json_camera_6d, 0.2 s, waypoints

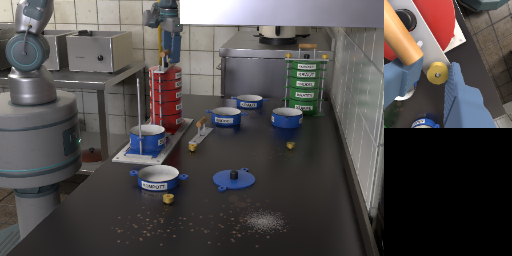R -84 -247 1590, -3 93 37, -53 -33 78, 33. Base. Camera 505, 0 -95 -32
{"arm": {"position": [-0.084, -0.247, 1.590], "rotation": [-0.848, 0.171, -0.502, -0.529, -0.334, 0.780], "gripper": 0.033}, "base": [0.000, 0.000, 0.000]}

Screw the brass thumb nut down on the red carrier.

{"arm": {"position": [-0.090, -0.245, 1.584], "rotation": [-0.349, 0.297, -0.889, -0.935, -0.177, 0.308], "gripper": 0.033}, "base": [0.000, 0.001, 0.000]}
